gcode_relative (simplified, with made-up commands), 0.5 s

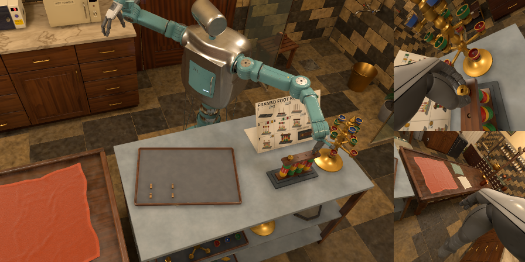R 445 -363 1315, 0 0 -100, 100 0 0, 96, tips 15 -12 123, 21 106 124, 4 106 125. L 140 764 998, 14 0 -99, 99 -1 14, 24, tips 15 -26 125, 24 -65 125, 6 -65 126. Base. Camera 1384 906 2281, -54 -39 -75, -64 76 7

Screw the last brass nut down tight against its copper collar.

T2 G91 G1 X-0.5 Y0.9 Z-0.2 A0.3 B0.2 C-36.6 S7.2
T2 M100 (thumb) 1.1 -8.0 -2.0
T2 M100 (index) 0.3 0.8 -0.6
T2 M100 (middle) 0.0 1.3 -0.8
